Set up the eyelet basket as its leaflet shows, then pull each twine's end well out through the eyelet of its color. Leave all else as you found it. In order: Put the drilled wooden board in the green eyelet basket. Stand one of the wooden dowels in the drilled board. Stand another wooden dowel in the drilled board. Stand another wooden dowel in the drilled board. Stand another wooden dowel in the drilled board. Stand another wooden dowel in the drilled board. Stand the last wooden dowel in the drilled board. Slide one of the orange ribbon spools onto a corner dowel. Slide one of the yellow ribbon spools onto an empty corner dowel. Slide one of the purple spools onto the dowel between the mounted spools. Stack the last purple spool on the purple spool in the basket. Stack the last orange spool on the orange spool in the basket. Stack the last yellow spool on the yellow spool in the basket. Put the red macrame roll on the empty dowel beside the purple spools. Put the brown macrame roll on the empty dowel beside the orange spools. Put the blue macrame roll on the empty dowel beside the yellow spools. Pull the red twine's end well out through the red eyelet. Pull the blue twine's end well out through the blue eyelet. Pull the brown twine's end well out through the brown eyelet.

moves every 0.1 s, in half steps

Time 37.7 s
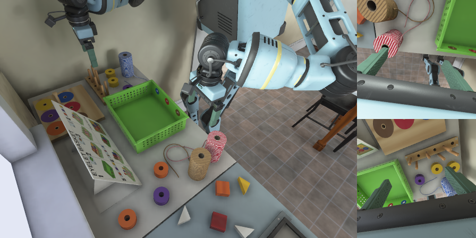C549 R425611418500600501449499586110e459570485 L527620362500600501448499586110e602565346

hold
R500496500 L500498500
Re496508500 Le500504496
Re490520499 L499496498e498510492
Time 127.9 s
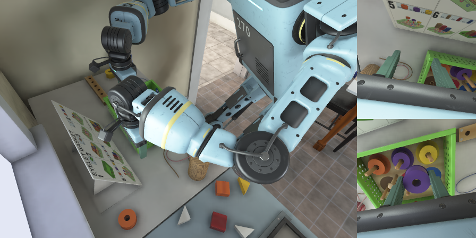C549 R461632388500600500442500581048e483571464 L477636334499600500442500581065e545586299

R515504431e515500431 L531520401
R510508456e512502455 L533524402
R505504479 L531520401
R502502495 L533522402
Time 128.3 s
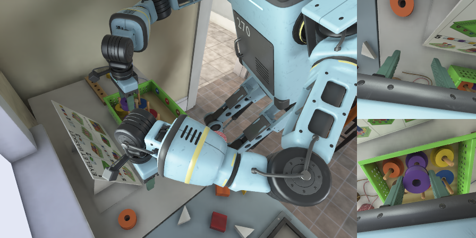C549 R463633379500600500442500581048e486571453 L484641312500600500442500581065e557584289

L533522402
L532522400
L531522401
L526520409e528484480
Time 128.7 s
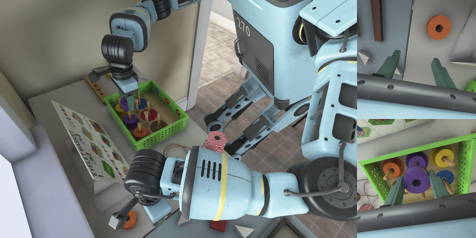C549 R463633379500600500442500581048e486571453 L491646290500600500442500581065e567582283

L497516440500502500500
L463510477
L436506512
L427502528
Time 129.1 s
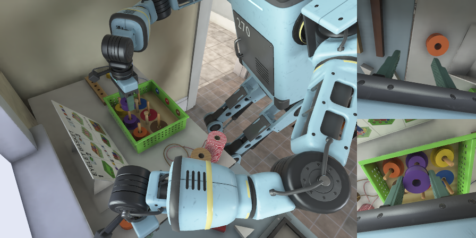C549 R463633379500600500442500581048e485571453 L482648286500600500443500582065e561582286

L437498530
L453498523500498500500
L474500512
hold
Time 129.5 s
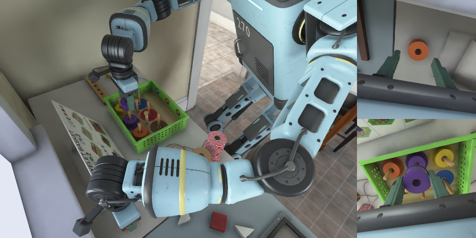C549 R463633379500600500442500581048e485571453 L474648290500600500442500581065e551583292

hold
hold
R500512500 L498514501
R498524501 L496530502
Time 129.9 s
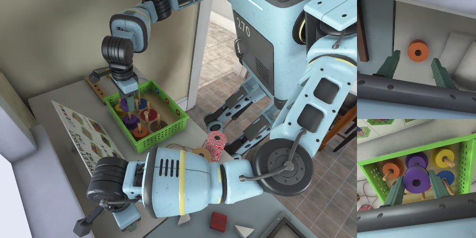C549 R463634379500600500442500581048e486571453 L474650290500600500442500581065e550583293

R498530501 L496542505
R500530500 L496544502
R500538500 L498540501
R500548500 L500530500500500500495
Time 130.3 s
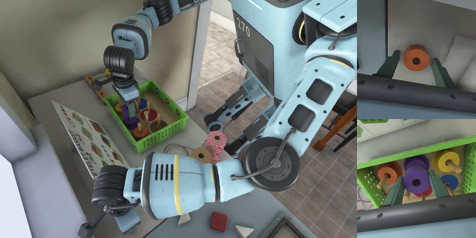C549 R463642379500600500442500581048e487575452 L473659291500600500442500581065e548586296

R500546500 L500518500
R500536500
R500524500 L500500500500500500495
R500518500500500500510
